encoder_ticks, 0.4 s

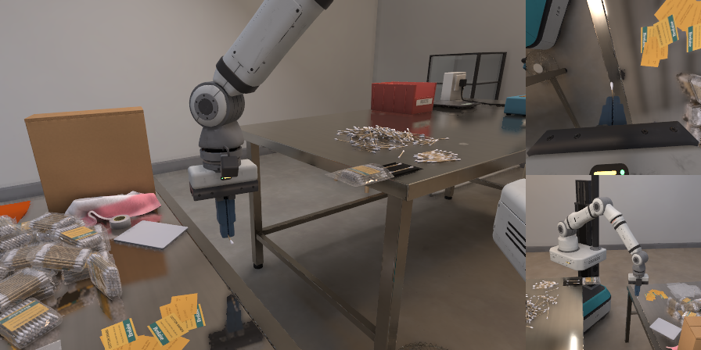R joints -85 56 80 0 44 50, 119 634 561, 0 0 -100, -57 82 0, 1. Torso joints 261. Camera -373 421 838, 91 26 -31, 27 -96 -4
1084,2683,2963,2047,2544,2613,1,261

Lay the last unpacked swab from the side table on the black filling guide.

1123,2561,3074,2048,2560,2772,0,261
